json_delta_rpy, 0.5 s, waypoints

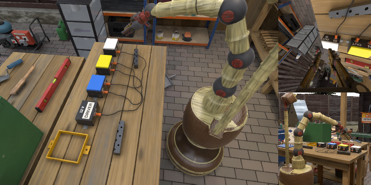R 753 -93 1100, 72 -9 -69, -24 90 -37, 29. Base. Camera 154 783 1776, 31 -52 -80, -88 -48 -2

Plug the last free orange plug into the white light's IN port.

{"arm": {"position": {"x": -3.7, "y": -1.4, "z": 7.6}, "rotation": {"roll": -0.4, "pitch": -3.2, "yaw": 0.1}}, "base": {"forward": 0.1, "left": -0.1, "turn_left": 0.0}}
